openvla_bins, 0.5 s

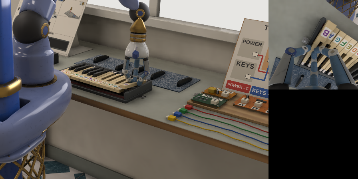R 4 -30 1650, -6 97 24, -83 -18 53, 5, tips 0 -15 146, 6 7 143, -5 7 143. Base. Camera 611, 5 -93 -35

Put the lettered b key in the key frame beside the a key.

128 130 129 128 128 128 0 128 116 137 140 137 138 117 137 139 128 128 128
